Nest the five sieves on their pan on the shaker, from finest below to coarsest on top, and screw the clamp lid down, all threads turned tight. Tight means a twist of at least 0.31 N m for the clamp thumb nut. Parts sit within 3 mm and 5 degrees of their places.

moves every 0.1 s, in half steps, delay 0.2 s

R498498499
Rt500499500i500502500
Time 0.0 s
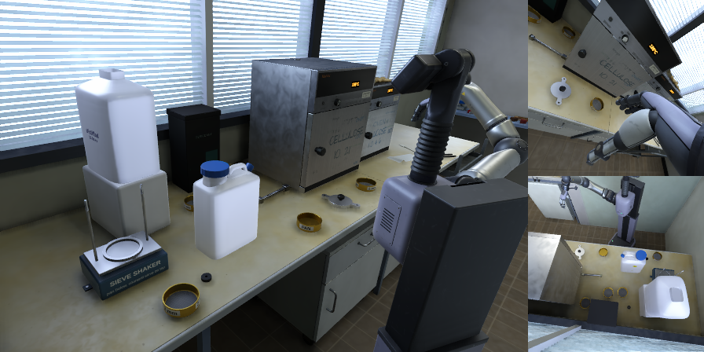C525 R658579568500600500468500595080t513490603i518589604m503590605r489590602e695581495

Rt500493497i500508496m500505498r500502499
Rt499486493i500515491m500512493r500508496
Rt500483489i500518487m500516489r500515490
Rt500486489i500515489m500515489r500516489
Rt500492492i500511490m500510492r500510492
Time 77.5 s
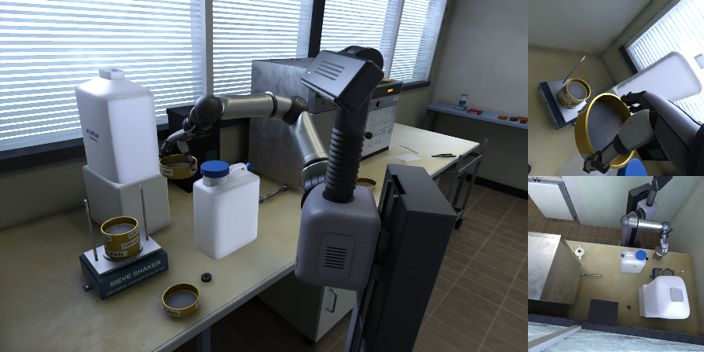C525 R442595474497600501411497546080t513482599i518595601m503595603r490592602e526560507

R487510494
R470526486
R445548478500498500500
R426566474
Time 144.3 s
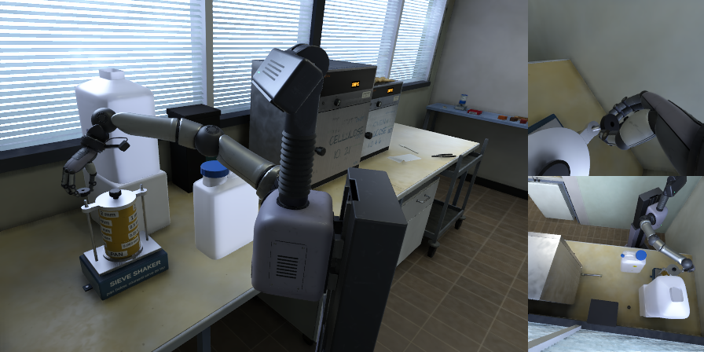C525 R381611458500600500441500419026t513520604i518558605m503559605r489553602e465579482

R503520496t500507499i500497499
R503516496t500505499m501497499
R503512496t500504499i500498499
R503510496m500498499
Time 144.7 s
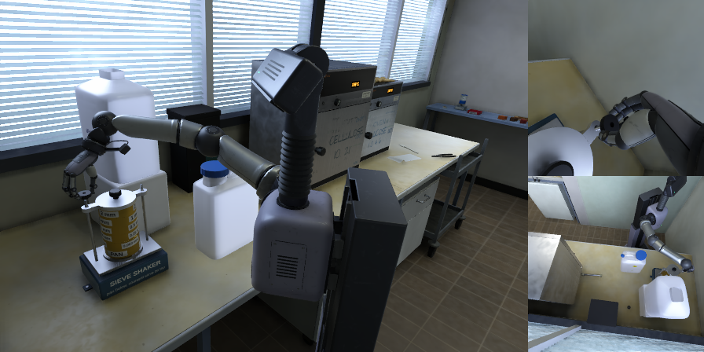C525 R381614458500600500441500419027t513518605i518558605m503559605r489553602e465580484

R502510498t500508499i500497500
R502508498t501513497i499495499m500496499
Rt501517496i499492498m501494499
R501500496t501515496
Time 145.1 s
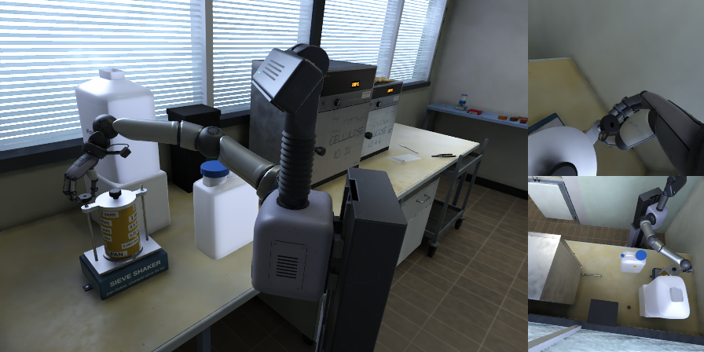C525 R381616458500600500441500419028t512518605i518558605m503559605r489553602e466581484

Rt501513497
Rt501511498i500493499m500495498
Rt500510498i500494499
R502500498t500508498i500495499
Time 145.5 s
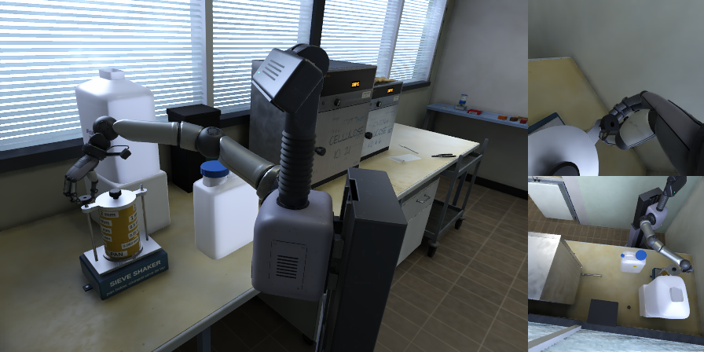C525 R381617458500600500441500419026t513519604i518558605m504559606r489553602e466581484

R502504498t500507499i500496499m500496499
R502510498t500507499
R503512496t500508499
R503512496500510500500
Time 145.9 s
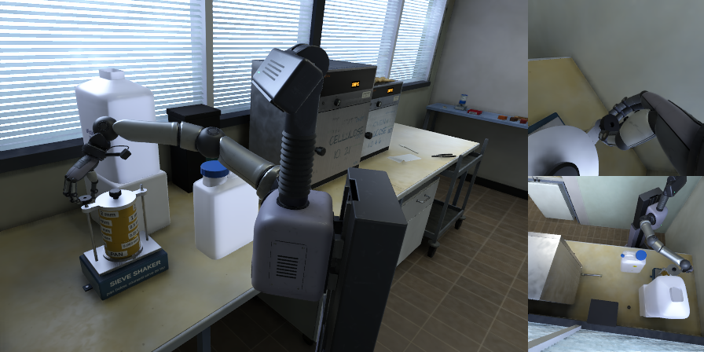C525 R381617458500600500441500419027t513518604i518558605m503559605r489553602e466581484

R501506496502546500500t500507499i499497499
R500502498502582500500m500497499e540456528
R500502498500606500500t501506499i499498500
R499502496498614500500t501507499i500497500
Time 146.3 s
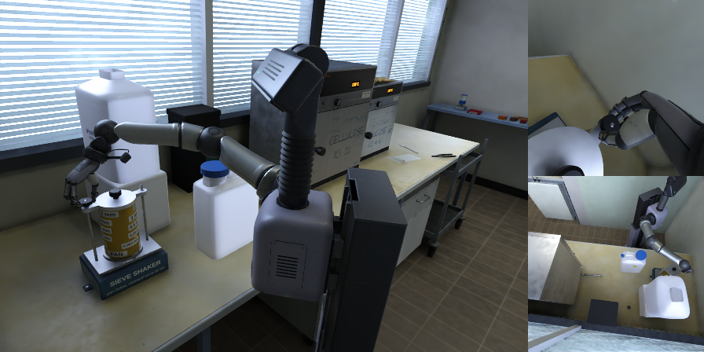C525 R381619458500600500435500424027t512518605i518558605m503559605r489553602e467580486

R499502496500614500500t501509498i500496499m501496499e520414455
R498502498500604500500t501508499
R500502498500570502500t502507499
R500500498t503509498i500495499
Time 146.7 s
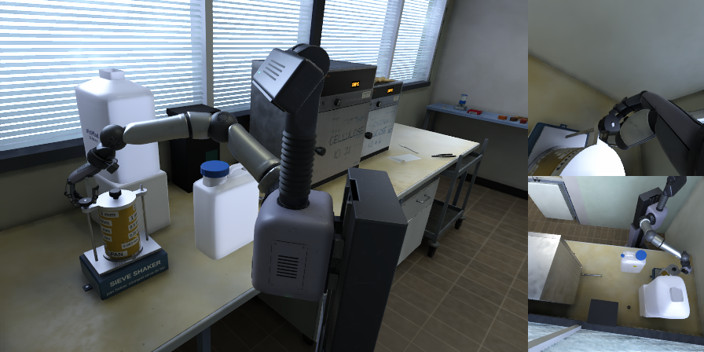C525 R380619458501600500402501479027t512519605i518558605m503560605r489553602e473568485

Rt503510498m500495499
Rt503511498i499494499m500494499
Rt502512498
Rt501508499i500496499m500496499
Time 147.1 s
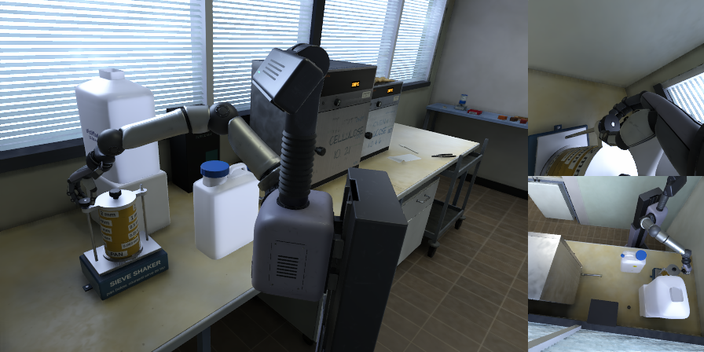C525 R380619458500600500400500510027t512519604i518558605m504560605r489553602e474561479

Rt500502500i500499500m500499500
R496500499t500499500i501501500m500501500r500501500
R483500503t500498500i500502500m500503500r500503500
R471500503t500497500i500504500m500504500r500504500
R467500492t500496500i500506500m500506500r500507500
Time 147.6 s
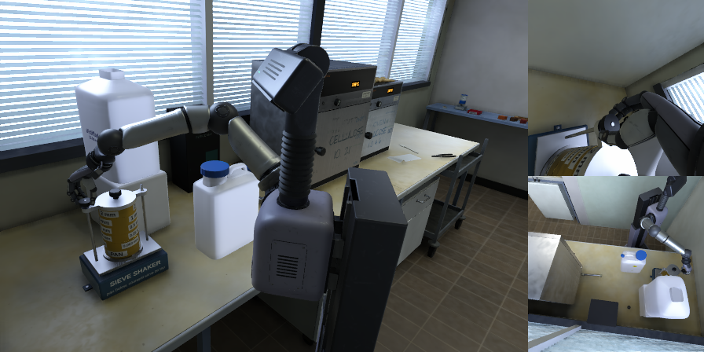C525 R380619458500600500401500510029t513518605i518559605m503560606r489553602e474561479

R469500480t499492499i500512500m500511500r500514500
R467500478
R465500481r500512500
R462500495t501504500i499503500
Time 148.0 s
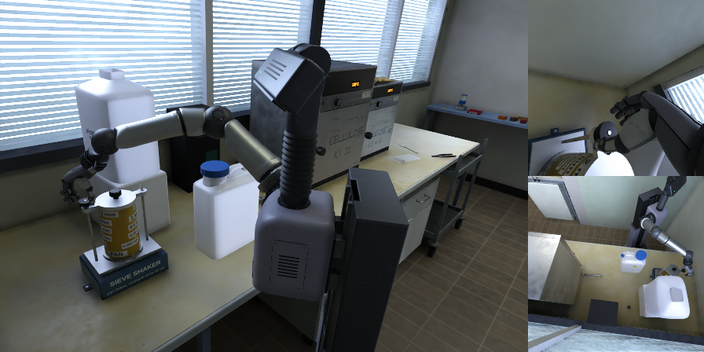C525 R376619457500600500401500510051t512503605i518566605m503567606r489562603e470564476

R466500510t499506500
R473500526t497507500
R484500534502500500500t494508500
R499500538t491507500
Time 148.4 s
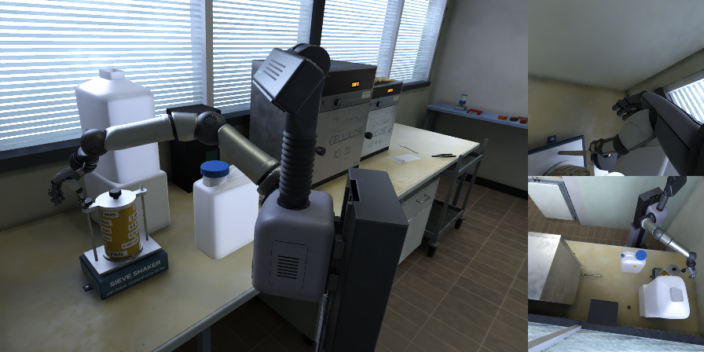C525 R370619456500600500401500510060t517500604i518573605m503573606r489573603e466568473

R513500539t489505500
R526502533t487499500
R537502519t488494500
R541500499t492490500e528484527
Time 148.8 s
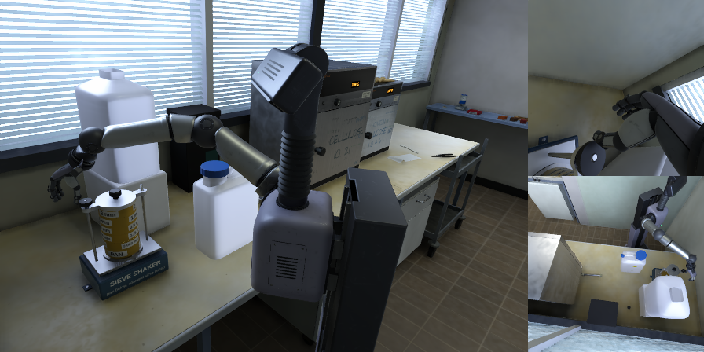C525 R368619461500600500401500511046t518514604i517573605m503573606r489573603e465569474

R537498484t497489500
R525498472t501493500
R514498466t503495500
R501498462t505497500
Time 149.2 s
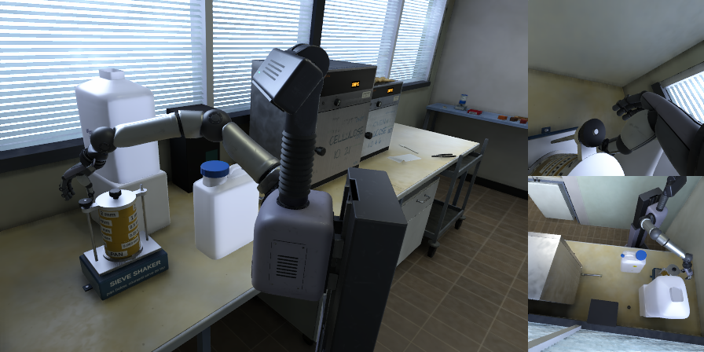C525 R374620463500600500401500511053t505507604i517573605m503573606r489573603e470566478

R490498464t506499500
R477498471t507502501
R469498480t507504501
R462500495t506506501
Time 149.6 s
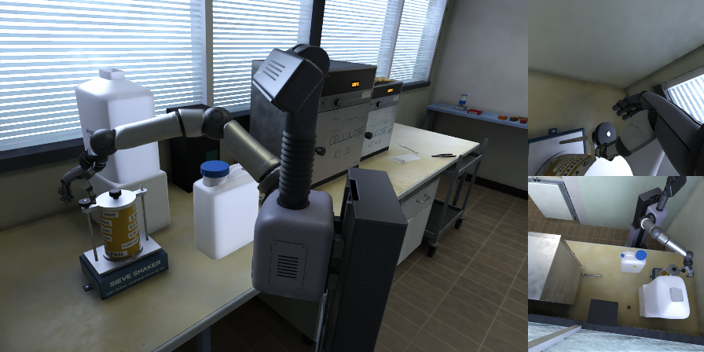C525 R375620458500600501401500510060t507500604i517573605m503573606r489573603e470564476

R466500510t503509500
R473500526t500510500
R486500534t497510500
R499500538t494508500
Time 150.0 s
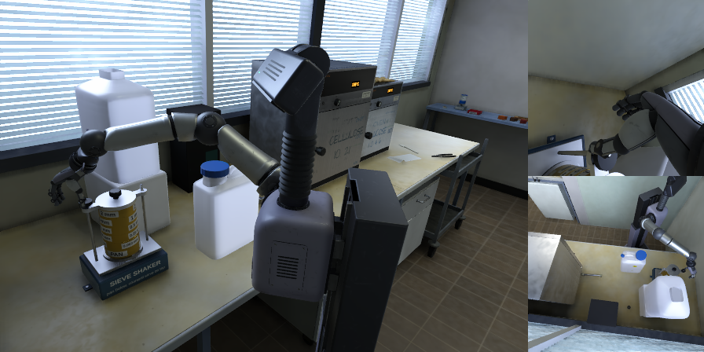C525 R370620455500600500401500510061t517500604i517573605m503573606r489573603e465568473

R513502541t492505500
R526502533t490499500
R537502521t489494501
R540502503t490489501
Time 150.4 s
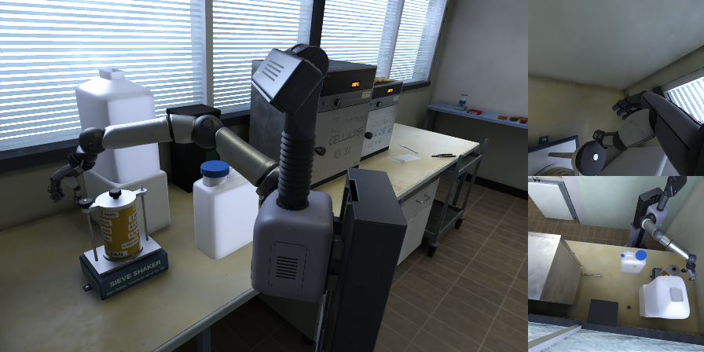C525 R368619460500600500401500511046t520515604i517573605m503573606r489573603e465569474

R539502487t495485501
R529500473t499486500
R517500464t503488499
R503498462t505492499e494498489
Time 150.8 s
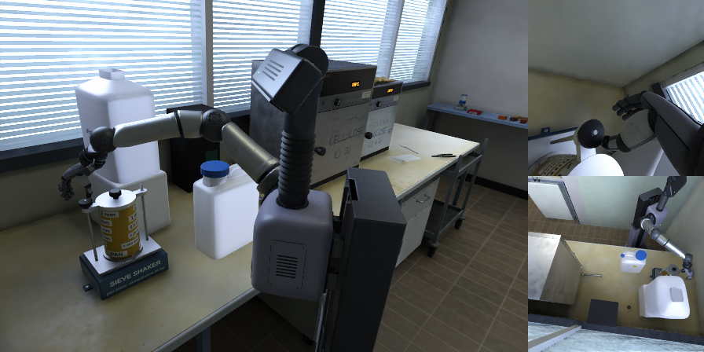C525 R374620463500600500401500510049t506512604i517573605m503573606r489573603e470566478

R490498466t506496500
R478500474t506500501
R468500484t505503501
R466500496t504505501
